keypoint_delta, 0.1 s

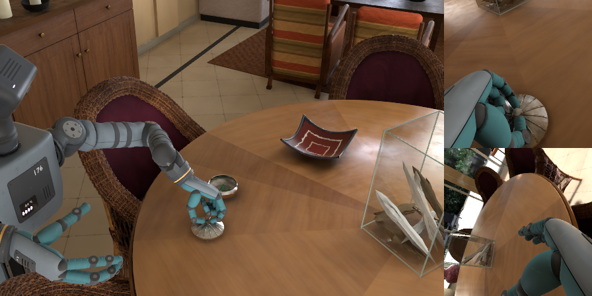R -205 548 565, 76 8 64, 57 37 -73, 96, tips 15 -12 123, 21 106 124, 4 106 125, -13 107 122, -28 104 102. L -28 827 895, 6 90 -43, -99 0 -14, 5, tips 17 -32 107, 18 -59 108, 6 -43 74, -10 -40 66, -22 -39 59. Camera 846, 1 55 84, 100 -1 0

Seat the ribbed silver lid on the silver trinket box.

R500500500 L500498500505500501496500500t500498498i500503498m500500497r500500498l501500498
